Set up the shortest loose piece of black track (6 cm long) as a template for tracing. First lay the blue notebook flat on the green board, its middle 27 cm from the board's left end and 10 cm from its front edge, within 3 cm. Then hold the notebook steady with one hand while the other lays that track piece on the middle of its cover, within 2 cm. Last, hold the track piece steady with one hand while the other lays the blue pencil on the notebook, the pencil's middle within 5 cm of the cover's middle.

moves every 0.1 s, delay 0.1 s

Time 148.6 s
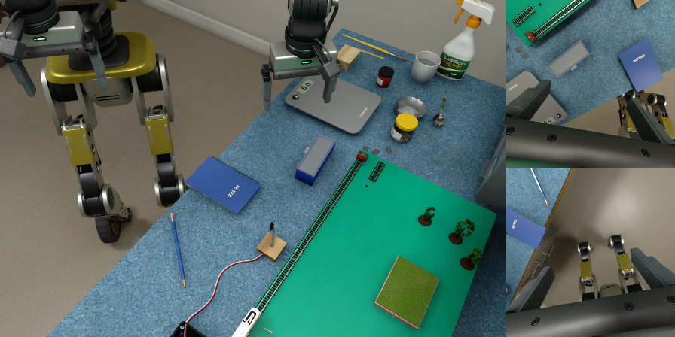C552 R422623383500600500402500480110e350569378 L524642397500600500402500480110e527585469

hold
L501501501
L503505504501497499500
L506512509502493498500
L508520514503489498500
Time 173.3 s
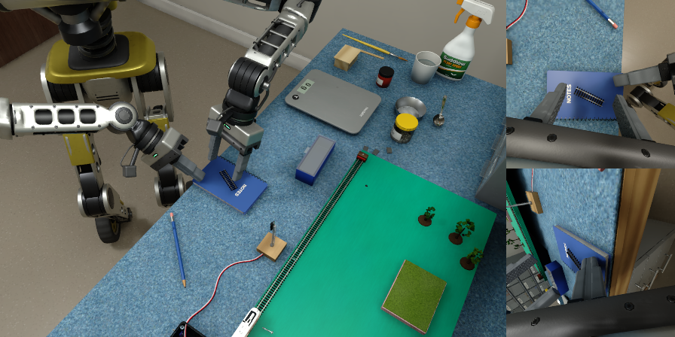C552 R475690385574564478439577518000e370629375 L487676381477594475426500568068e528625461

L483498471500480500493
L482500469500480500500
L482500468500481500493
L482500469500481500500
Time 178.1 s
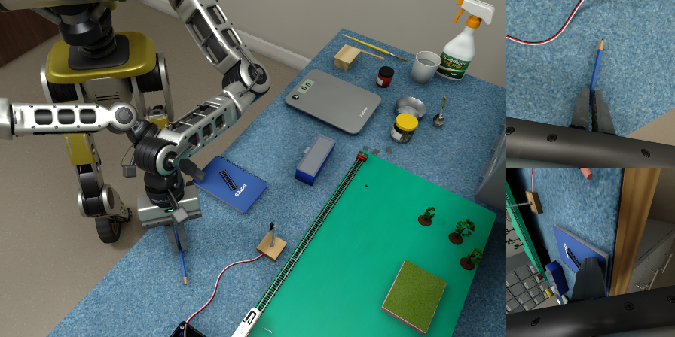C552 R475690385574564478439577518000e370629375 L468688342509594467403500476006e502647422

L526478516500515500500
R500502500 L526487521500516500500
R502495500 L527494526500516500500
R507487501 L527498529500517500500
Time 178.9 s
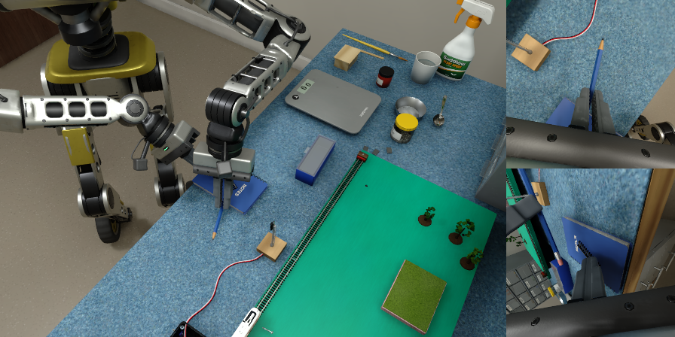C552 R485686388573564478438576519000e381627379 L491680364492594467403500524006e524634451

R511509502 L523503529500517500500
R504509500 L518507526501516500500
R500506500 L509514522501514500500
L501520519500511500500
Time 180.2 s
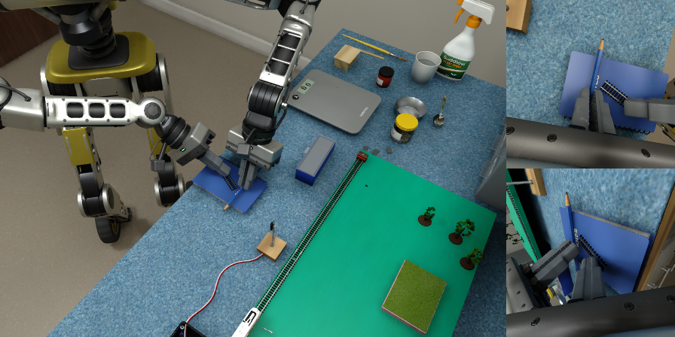C552 R489689389574564478439577518000e383630381 L499691381481594471417500555006e528626465

hold
hold
hold
L500496500500499500500
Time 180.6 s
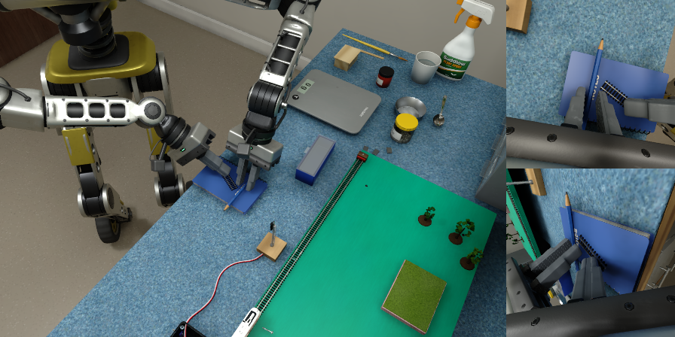C552 R489689389574564478439577518000e383630381 L499691381481594471417500555017e528626465

L501488499500497500500
L503482498500492500508
L504483497500486500500
R496498499 L504485496499482500514
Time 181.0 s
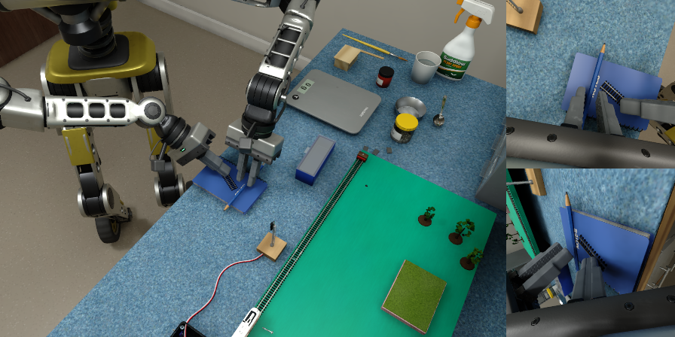C552 R489689389574564478439577518000e383630381 L500685380485594469411500545017e529623465

R491489498501501501500 L504488497499481500500
R480481496501503501500e484483487 L502492499499481500523
R464478493500504501500 L498496500499481500500
R454478490500505502510 L496500501499481500509
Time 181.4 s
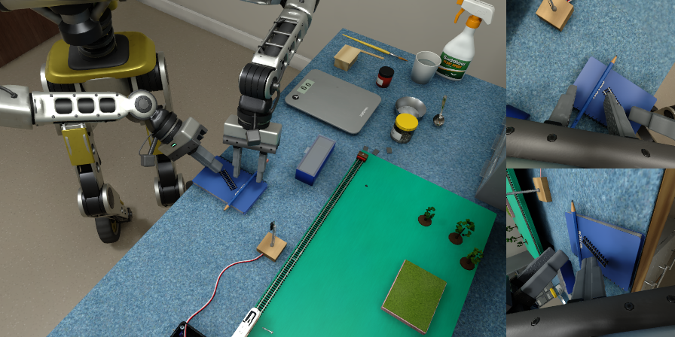C552 R483683387572565476439576521000e380626378 L501681380493594465402501521040e529622466

R451478488501506502506 L494502502499481500500
R451477487501507502517 L494503503499481499509
R450477485501508502500e458478489 L494503503499481499500
R450477483501508502518 L495503502499481500509
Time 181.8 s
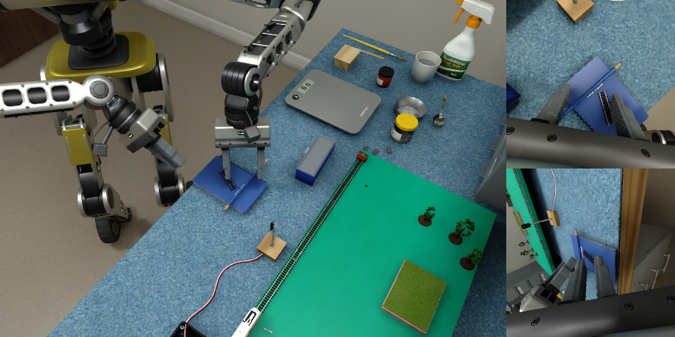C552 R462673382568567471439574527017e363619371 L498682380504593463400502493058e529625465

R451477483501508502500 L495503503499481500500
R452478483501508502513 L494503503499481500509
R455479484501507503500e458477503 L494503503499481500500e498509495
R462482486501506502506e465479505 L495503503499481500509e495512490
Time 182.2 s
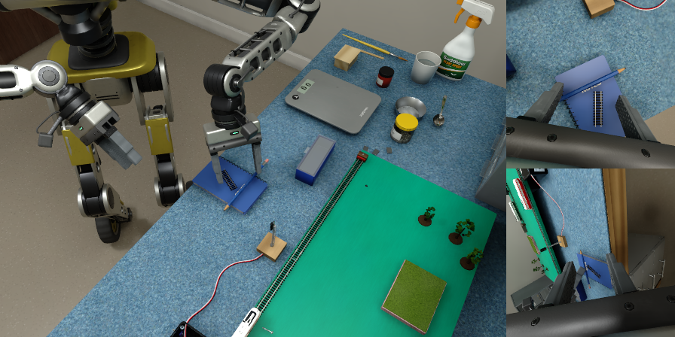C552 R439662373562570463440572536044e339607368 L495683382516592465408501462076e527631461

R473487490501505501500 L495503503499482500500
R484493494501503501500 L494503504499482500509
R494496497 L494502504499481500500
L494503504499481500509
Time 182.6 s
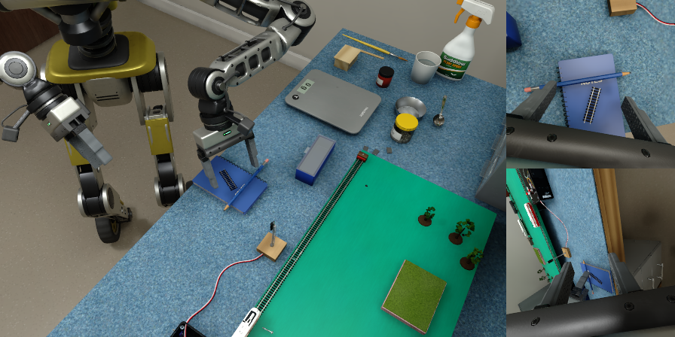C552 R431659370559571461441571539050e331603370 L493684383525592469422501437094e524638457

L494503503499481500500
L495502503500483500507
L495502503500485500500
L497502502499489499500
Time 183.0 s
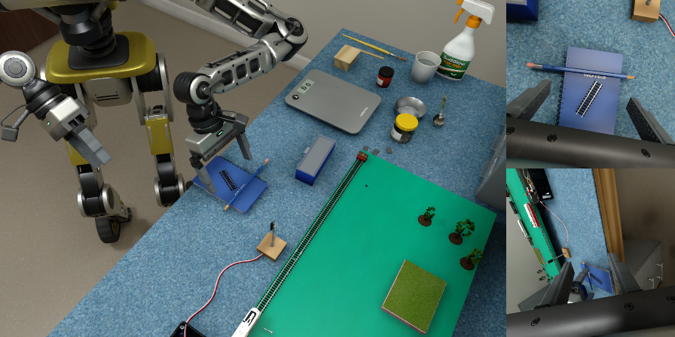C552 R431659370559571461441571539050e331603370 L491685385532592476441500419110e520644452

hold
L500500501
hold
hold
L499509501
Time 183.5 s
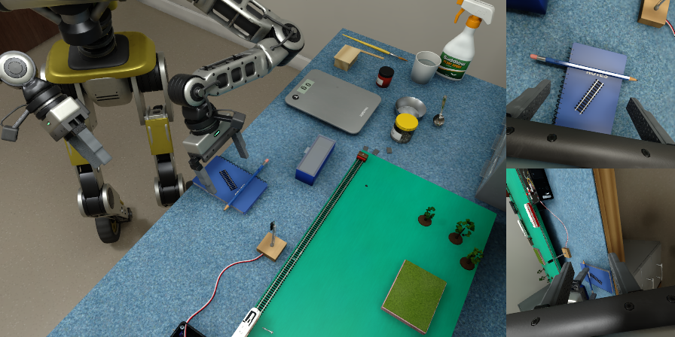C552 R431659370559571461441571539050e331603370 L490685385534591477444500417110e519645451

L498517501501501500500
L498519501
L499516500
R499500500 L499510500
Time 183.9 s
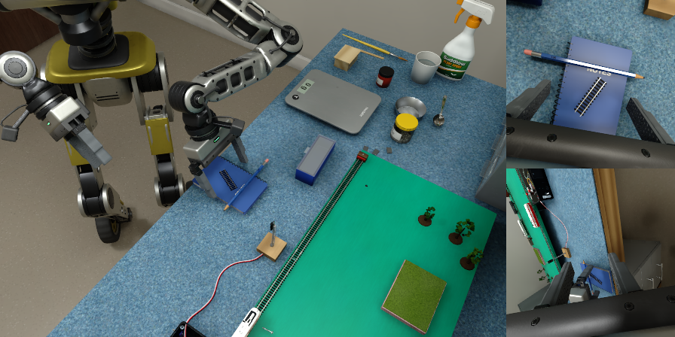C552 R431659370559571461441571539050e331603370 L490692385534591478444501417110e518647452

hold
L500500500
L500500500500500501460
L500500500500500500460
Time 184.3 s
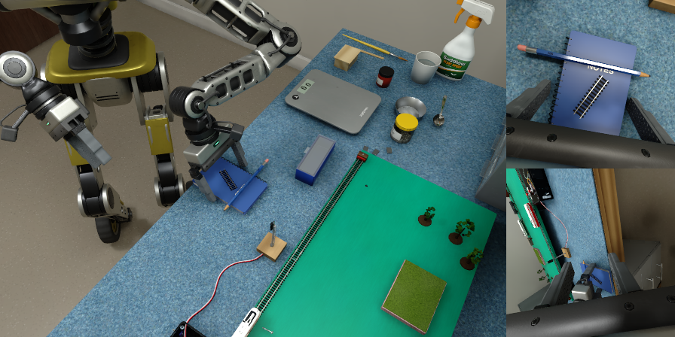C552 R431659370559571461441571539050e331603370 L489693385534591477444501417110e518648453

L500500500500500500460
L500500500
L501500500500500500460
L500500500500500500490
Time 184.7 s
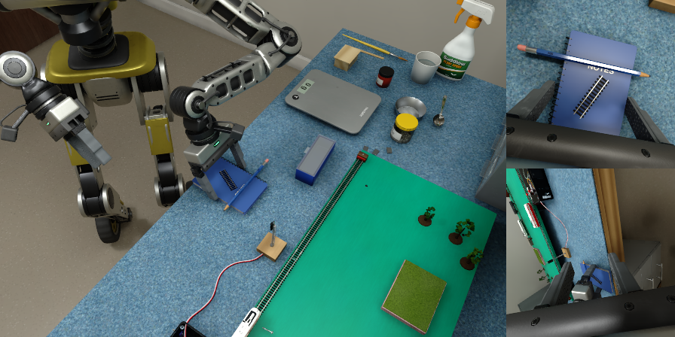C552 R431659370559571461441571539050e331603370 L490693385534591477444500417099e518648453

L500500500500500500490
L500500500500500500490
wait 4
L500495500
L501490500
L503483498
L504478496
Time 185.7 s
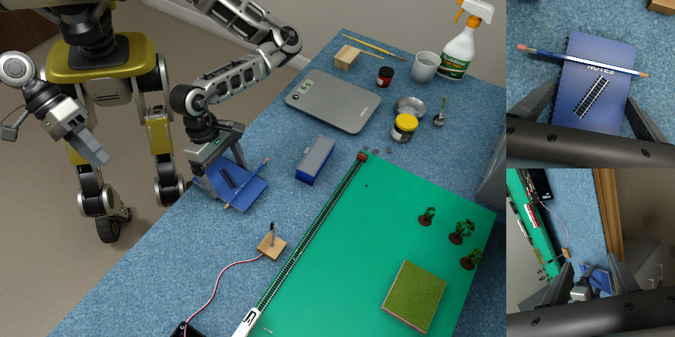C552 R431659370559571461441571539050e331603370 L490691385534591478444500417099e518646452

L506472494
L508469493
L509467492
L510466491e508482490
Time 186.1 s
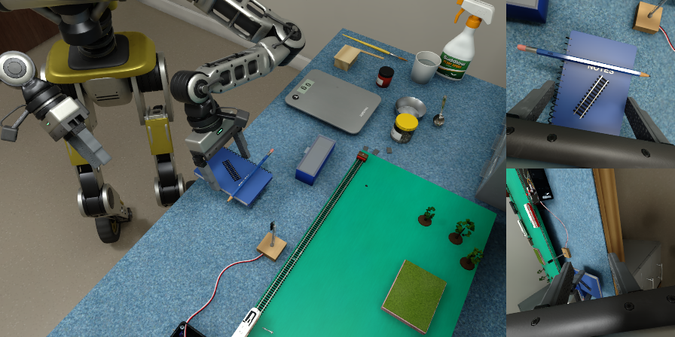C552 R431659370559571461441571539050e331603370 L493678383533591477444500417099e520643449

L513468489e510476490
L517472485e509476492
L521478482e507479493
L524483479
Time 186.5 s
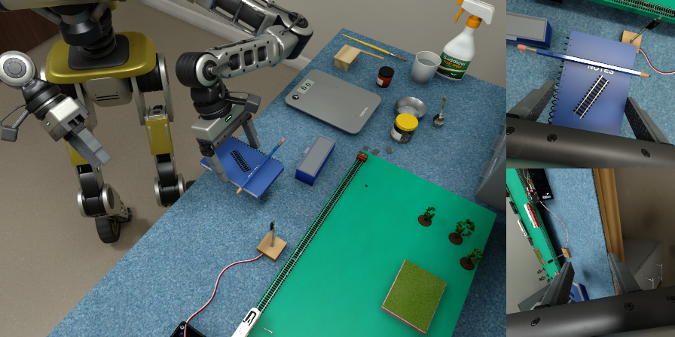C552 R431659370559571461441571539050e331603370 L499665377534591477444500417099e523633445

L526489478
L526493477499500500500
L527497476
L528499476
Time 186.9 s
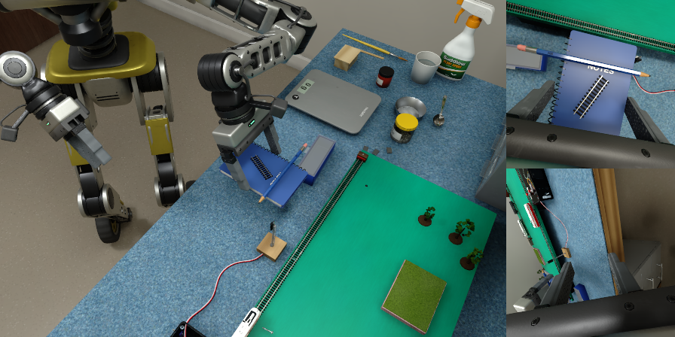C552 R431659370559571461441571539050e331603370 L511661368533592477444500417099e523631442

L527500477
L527499476
L527499476
L527499476
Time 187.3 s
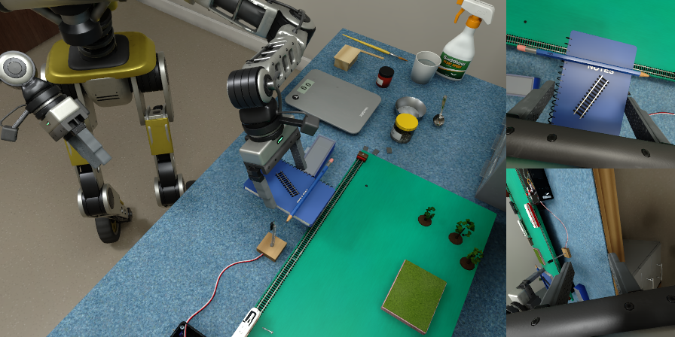C552 R431659370559571461441571539050e331603370 L523661358533592477444500417099e522630437

L527500476
L527501476
L527503477
L526506477
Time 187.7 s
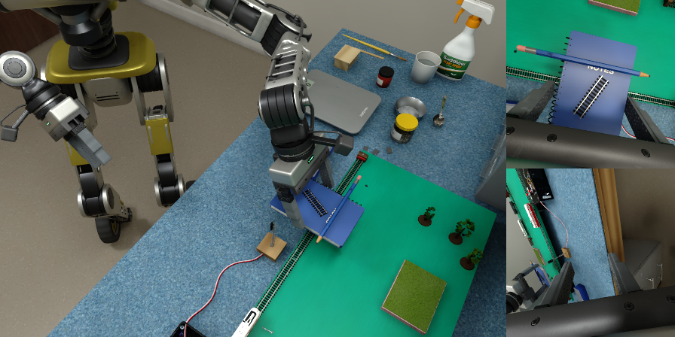C552 R431659370559571461441571539050e331603370 L536662348533592477444500417099e518629429

L525512478
L523517480
L519523483
L514526486
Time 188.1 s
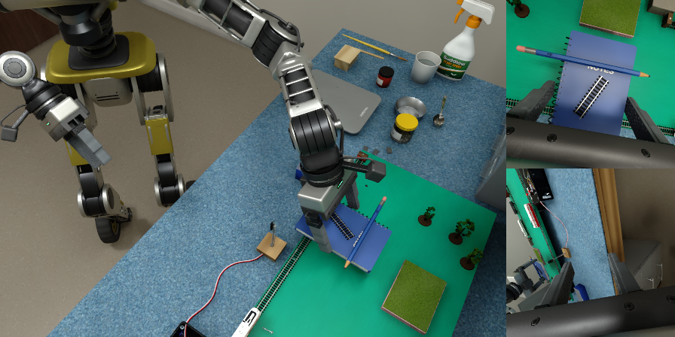C552 R431659370559571461441571539050e331603370 L546668339533592477444500417099e513628420

L511525490500499499500
L508521492
R500500500 L505517495
L502513498
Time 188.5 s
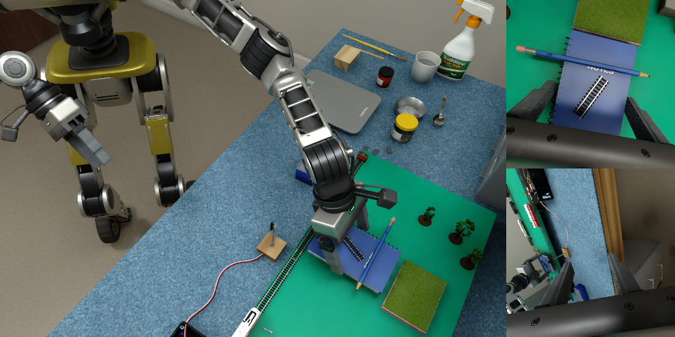C552 R431659370559571461441571539050e331603370 L551678335534591478445500417099e508628415

L500507500
hold
L500500500
hold
L500501500500500500511
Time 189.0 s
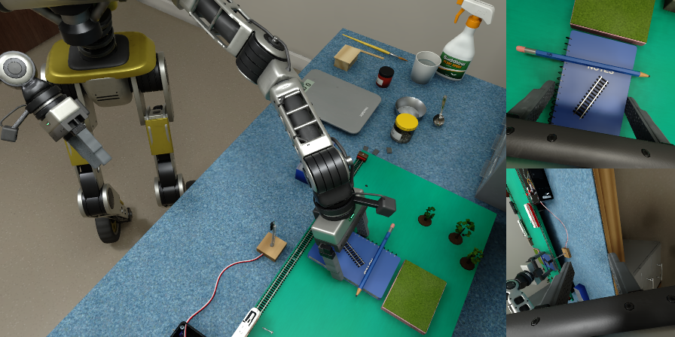C552 R431659370559571461441571539050e331603370 L551681335534591478445500417099e507629414

hold
hold
hold
L500498500
L500490500
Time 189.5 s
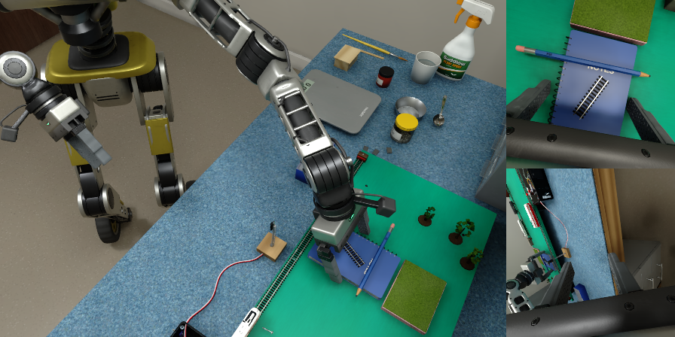C552 R431659370559571461441571539050e331603370 L551681335534591478444500417110e507629414

L500480500
L498469503
L495463507
L489463517
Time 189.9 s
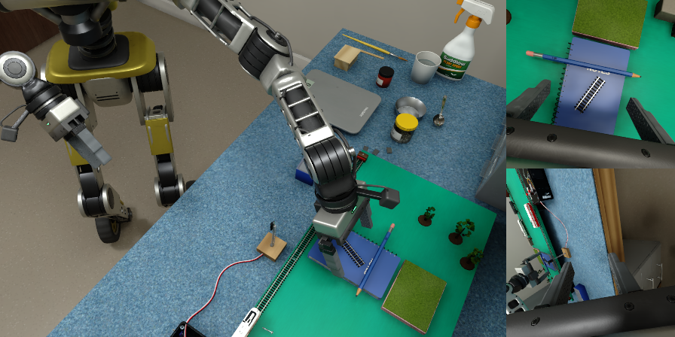C552 R431659370559571461441571539050e331603370 L551673335534591478444500417110e509627416

L483467525
L480471531
L478473531e519497528
L480476529
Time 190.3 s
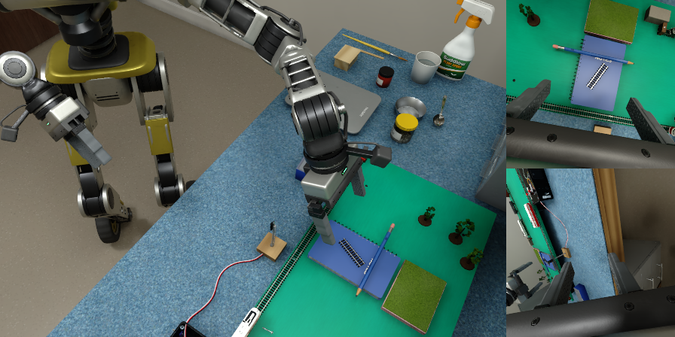C552 R431659370559571461441571539050e331603370 L544658344534591477444500417110e517627426

L483479526
L487484520
L491489513
L495495506
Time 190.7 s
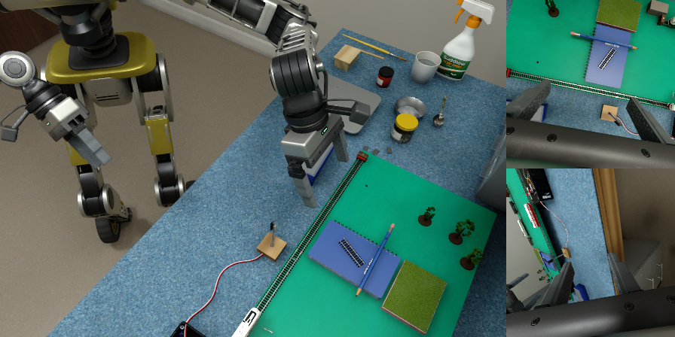C552 R431659370559571461441571539050e331603370 L536648356534591477444500417110e523624435

hold
hold
hold
hold
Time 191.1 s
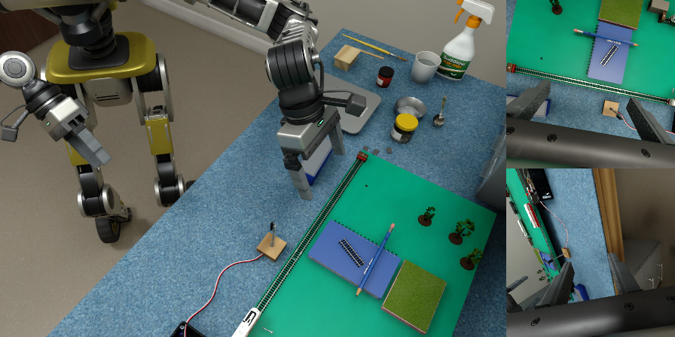C552 R431659370559571461441571539050e331603370 L535647357534591478444500417110e523624436

hold
hold
hold
hold
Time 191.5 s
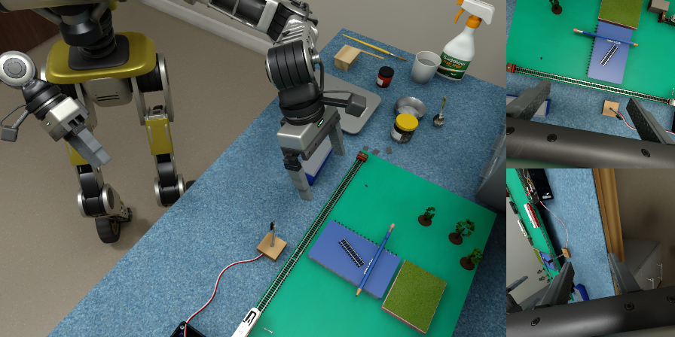C552 R431659370559571461441571539050e331603370 L535647357534591478444500417110e523624435

hold
